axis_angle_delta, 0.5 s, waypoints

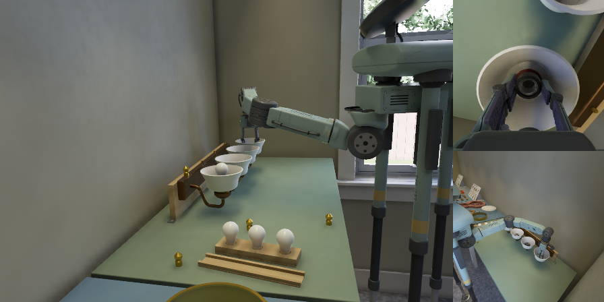R 569 -504 124, 0 0 -100, 100 6 0, 46. Base. Camera 678 1121 454, 0 -98 -21, -100 1 -5

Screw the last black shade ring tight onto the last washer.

position: 0.1 -0.1 -0.1; rotation: 0.00 0.00 -1.00 66.0; gripper: 4.1
base: 0.0 0.0 0.0
